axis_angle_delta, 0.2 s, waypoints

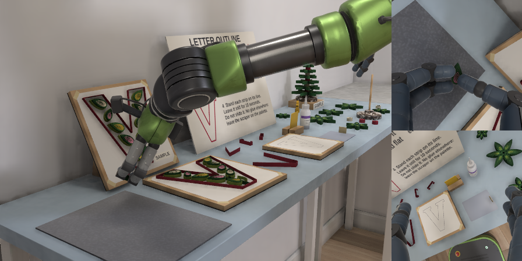R 446 -188 205, 63 5 -78, -22 -95 -24, 126, tips 0 -75 146, 12 74 147, -12 74 147. L 478 489 62, 43 29 -86, 73 -67 14, 3, tips 0 10 129, 12 -10 131, -12 -11 131. Base. Camera -153 919 330, 70 -67 -24, -69 -72 -1

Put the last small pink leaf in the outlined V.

right position: 0.0 0.0 0.0; rotation: 0.65 -0.75 0.12 0.1
left position: -1.2 -3.1 1.0; rotation: 0.63 -0.31 -0.71 11.9; gripper: 0.0; thumb: 0.0 -0.2 0.0; index: 0.0 0.2 -0.1; middle: 0.0 0.2 -0.1
base: 0.0 0.0 0.0
